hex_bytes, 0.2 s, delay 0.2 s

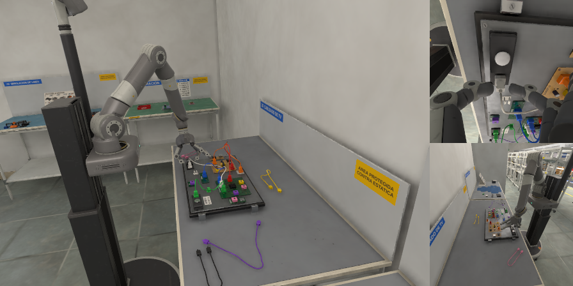R -192 666 1428, 12 97 -22, 98 -8 19, 26, tips 0 -25 157, 30 124 157, 0 23 160, -30 124 157. Base. Camera 739, -2 36 93, 100 6 0

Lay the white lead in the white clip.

7CF8375C87E5827799D54800800800800800800800800800800800800800800800
